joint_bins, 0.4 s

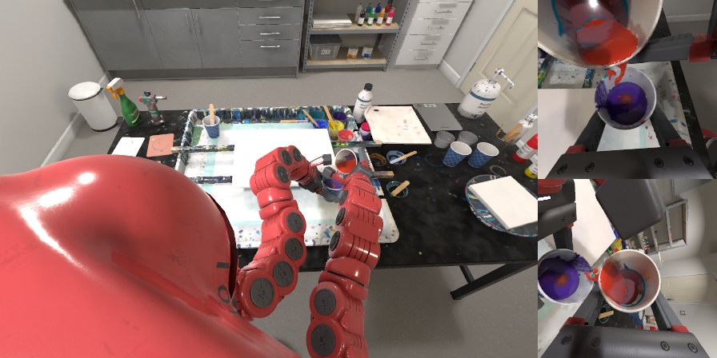R joints -4 9 -29 18 -38 -13 97, 706 224 246, 82 45 -35, 46 -17 87, 60. L joints 53 6 -30 24 -14 -37 100, 645 236 140, 54 -46 -71, -64 -76 0, 59. Torso joints 716. Camera 140 53 817, 46 43 -78, 68 -73 0

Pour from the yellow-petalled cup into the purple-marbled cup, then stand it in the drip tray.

154 138 126 120 155 112 166 188 128 128 128 128 128 128 128 183 128
